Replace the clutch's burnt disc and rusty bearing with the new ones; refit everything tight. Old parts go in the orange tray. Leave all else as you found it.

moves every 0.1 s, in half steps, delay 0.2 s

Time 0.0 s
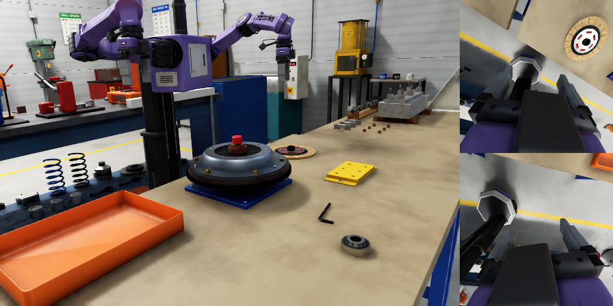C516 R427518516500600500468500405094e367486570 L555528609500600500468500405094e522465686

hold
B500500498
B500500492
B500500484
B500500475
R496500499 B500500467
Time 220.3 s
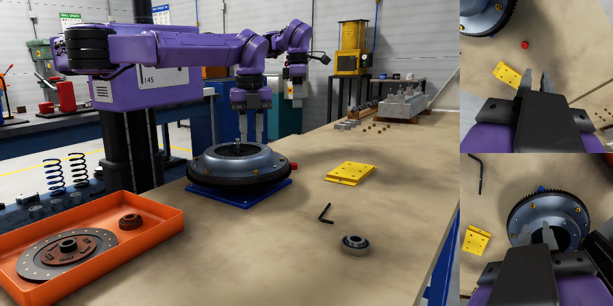C516 R513554451499600500400499497026e435495420 L553542524500600499517501598022e542491608

R564536454498558498500 L511492528
R542526468500538498500
R521514483498520498500
hold
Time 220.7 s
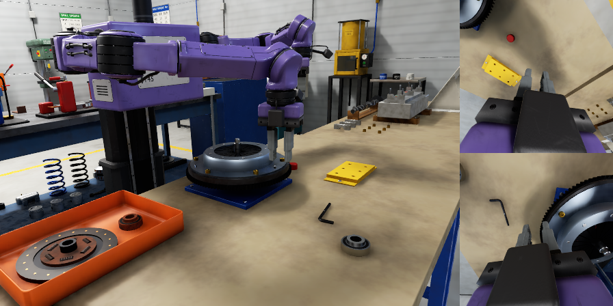C516 R529562439499600500412499547026e447498430 L558538536500600499517501598022e536491617

L498498500
hold
hold
B501500500
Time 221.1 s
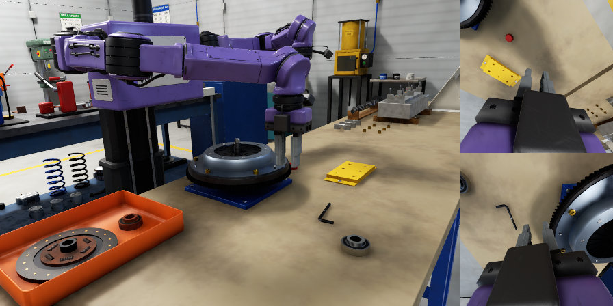C516 R531564438500600500415500552026e448498431 L558538536500600500517500598022e536491617

B510500500
B524500500
B539500498
B547500495
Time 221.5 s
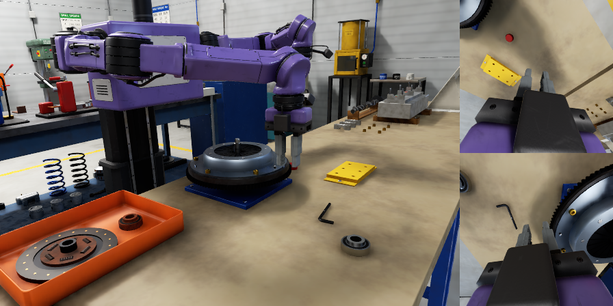C516 R533563438501600499414501551026e452498428 L559537536500600499517500599022e539491615

B546499495
B537499496
B522499499
hold
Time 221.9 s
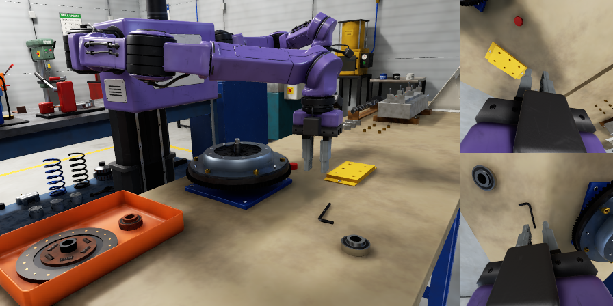C516 R547564425500600500414500552026e463499418 L573539523500600500517500599022e551491605

hold
hold
hold
hold
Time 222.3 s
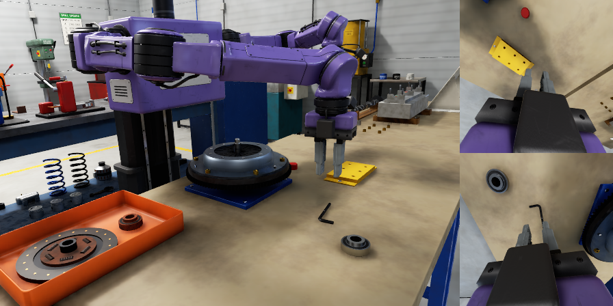C516 R549563422500600500415500552026e466499414 L576538520500600500518500598022e555491600

hold
hold
hold
hold
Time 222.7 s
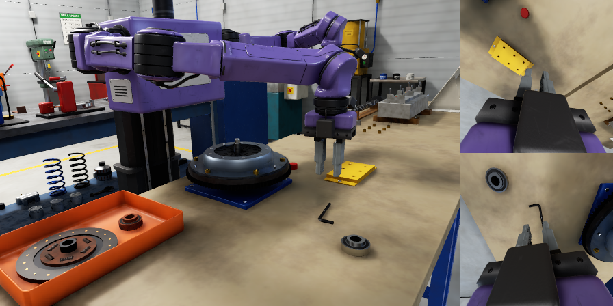C516 R550564421500600500414500552026e467499414 L577538520500600500517500599022e555491601

hold
hold
R504510511 B500500500
R508524528
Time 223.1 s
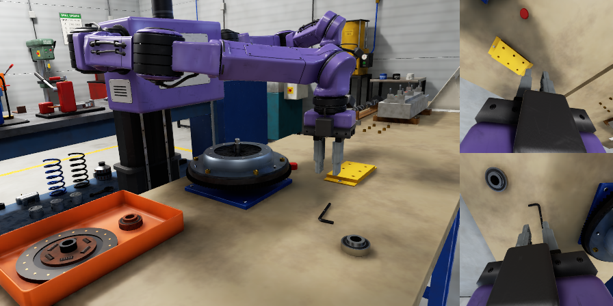C516 R550564422500600500414500552026e467499415 L576538520500600500517500599022e555491601

R516552551
R524578565
R522602561500498500500e534558552
R517612545
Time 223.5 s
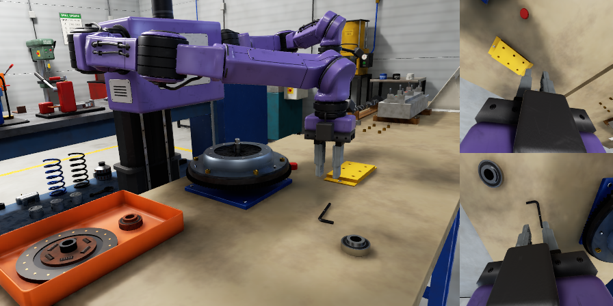C516 R551568426500600500414500552026e469500417 L576538520500600500517500599022e555491601

R508594524
R503562509
R500532500
hold
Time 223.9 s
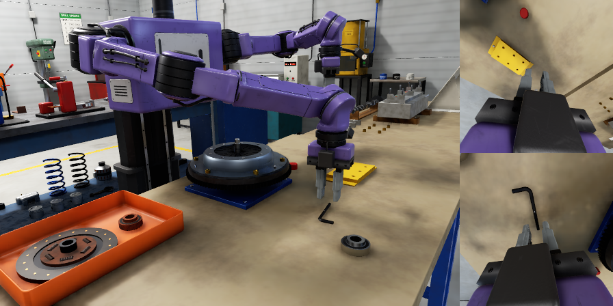C516 R555588435499600500414500551026e474511427 L577538520500600500517500599022e555491601

R500504500
R500500500500500500474
hold
hold
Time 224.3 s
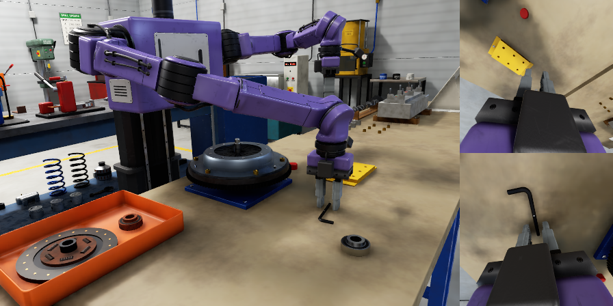C516 R555590435500600500414500551023e474512428 L576538520500600500517500599022e555491601

hold
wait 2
R500490500
R500476500
R498458500
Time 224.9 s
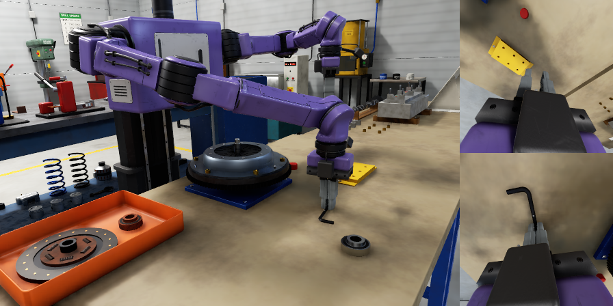C516 R555590435500600500414500551006e474511428 L576538520500600500517500599022e555491601

R498442500e489474478
R492432499e487468471
R488422498e487464469
R478406496e476452460
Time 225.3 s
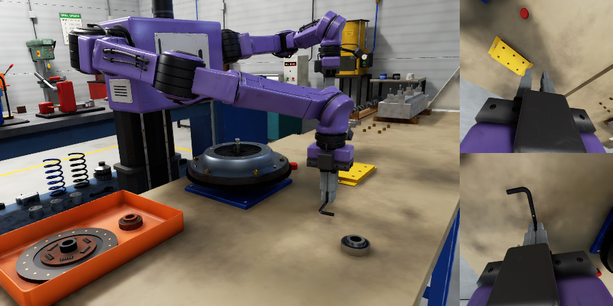C516 R555582435500600500414500551006e473507424 L576538520500600500517500599022e555491601

R472388495e471442457
R464374494500492502500e471424457
R461370493495480503500e473400469
R457386491491458507500e475400480
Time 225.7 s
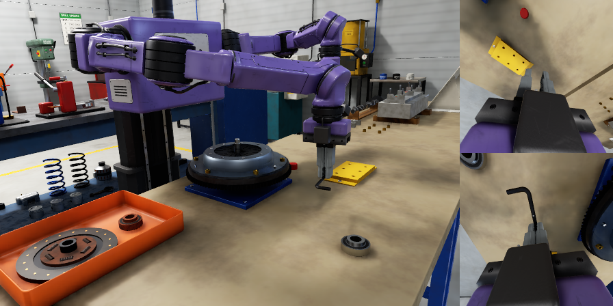C516 R551568435500600500414501551006e470500418 L577538520500600500517500599022e555491601

R457410489485440508500e474426484
R461442489481422507500e476460484 L498498498
R467466488477412504500e473486479 L495498491498502500508
R472484487475406502500e470502475 L484492473492506501500
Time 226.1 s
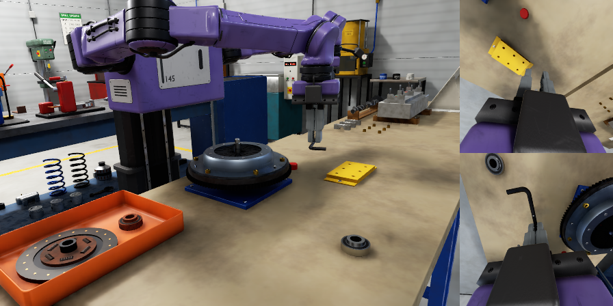C516 R544547433499600494405501531006e464484413 L576538520500600500517500599022e555491601

R473488489476406498500e465510470 L471484453485510504500
R475490492477406494500e452520461 L452474425477514506500
R477490494477406490500e444526458 L439468403470518507500
R479490494480406487500e436532457 L429462389466520509500
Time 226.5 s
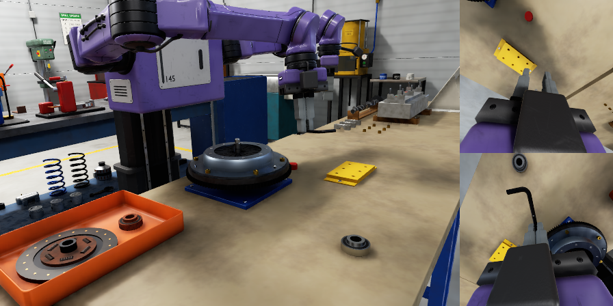C516 R538542431508598479405500468006e457484406 L573536514498600494521506598030e556490599

R480490497483406483500e422538455 L426460384464522510500
R480490499485406479500e416546458 L424460382463522514500
R480488501488404478500 L424458382463522514500
R479488503491404478500 L424456382463522516500
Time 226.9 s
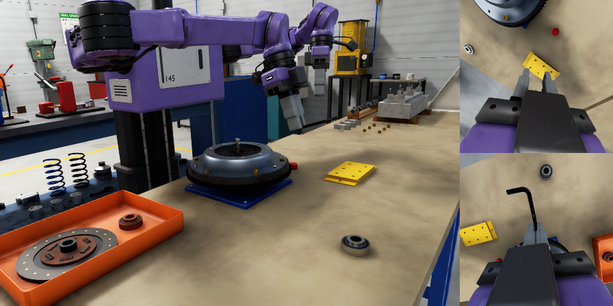C516 R535540430527594477434501425006e448488400 L562531497492597477531524592030e560489593

R477488504494404477500e399548475 L422456384463522516500
R477488506498406475500e403550484 L422456384464522518500
R474488508502406474500e408544491 L424456386464522518500
R472488510506406475500e423536497 L429458393468520519500
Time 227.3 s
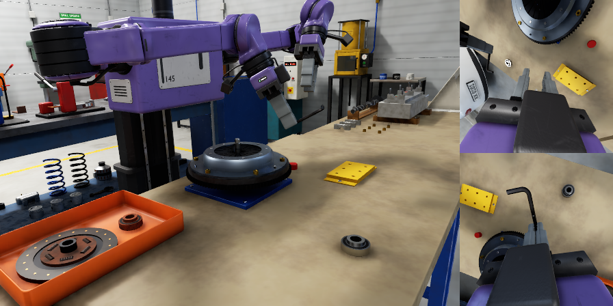C516 R531538431548587495488501401006e430497394 L549523476479589459539546579030e565487582

R470488511508406475500e443534503 L437462404471518517500
R470486511510410477500e467532505 L451472429477514514500
R472488510511418482500 L467480452484510510500
R476490508510436488500 L484490477
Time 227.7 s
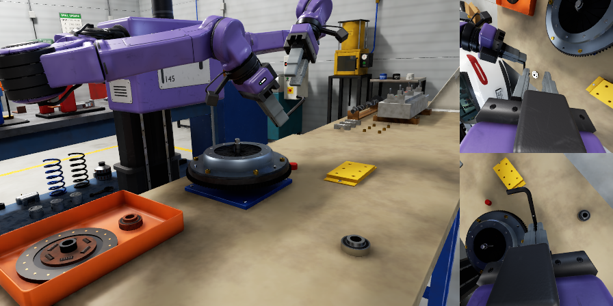C516 R525536433554578533551501414006e415505394 L534515455462575446542566562030e568488566

R485492508508456491500 L493494491495502503500
R491496505505476497500
R496498501502490498500
hold
